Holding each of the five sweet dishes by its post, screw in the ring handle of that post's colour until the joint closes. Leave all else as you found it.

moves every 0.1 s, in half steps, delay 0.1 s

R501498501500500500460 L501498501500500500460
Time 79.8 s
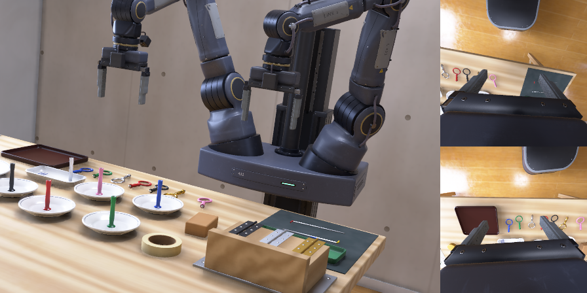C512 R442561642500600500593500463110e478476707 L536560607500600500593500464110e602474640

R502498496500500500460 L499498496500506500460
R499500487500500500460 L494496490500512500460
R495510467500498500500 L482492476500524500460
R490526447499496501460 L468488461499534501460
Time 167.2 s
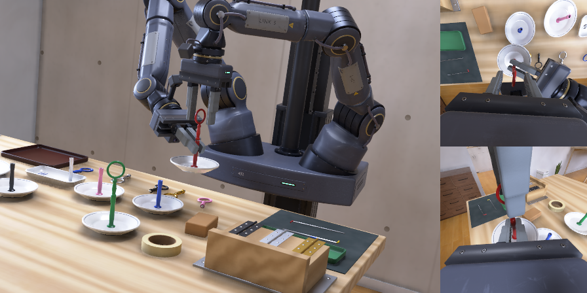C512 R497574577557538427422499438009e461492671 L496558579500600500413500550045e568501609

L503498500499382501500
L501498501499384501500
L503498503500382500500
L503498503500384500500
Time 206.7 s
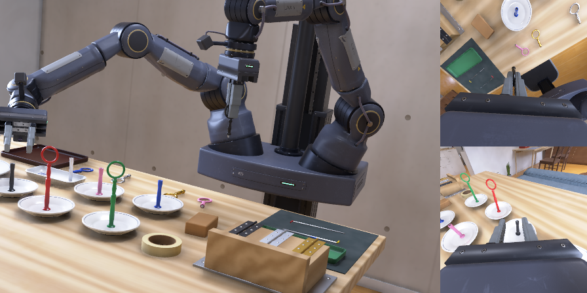C512 R399584567524537410403500474034e442524660 L513553578500600500460500592004e563485638

L503498500500500500500
hold
hold
hold
hold
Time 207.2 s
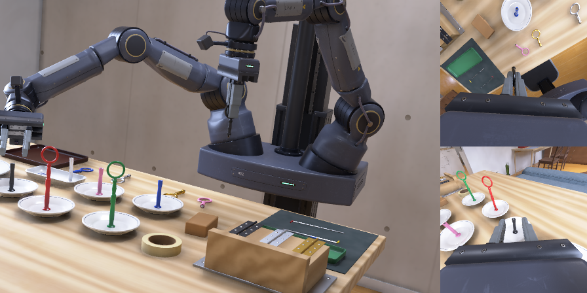C512 R398585567523537410403499474034e442525660 L513553578500600500460500592004e563485637

R503504495501502501492
R505512488
R510522475500500500500
R512530468
R513534467
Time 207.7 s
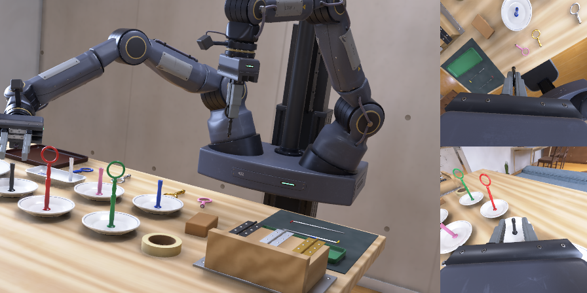C512 R399588564523538410403499475028e442530657 L513553578500600500460500592004e563485637

R512528471
R508516482
R503508492
R501500499
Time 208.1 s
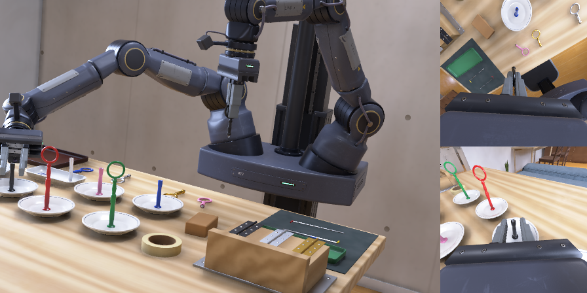C512 R401593559523538410403499475026e442534654 L513553578500600500460500592004e563485637

hold
hold
R504496502500500500474
hold
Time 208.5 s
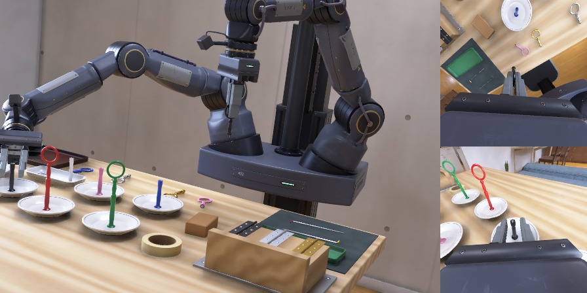C512 R401594558523538410403499475026e442535654 L513553578500600500460500592004e563485637

R503498500
hold
hold
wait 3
R501488501
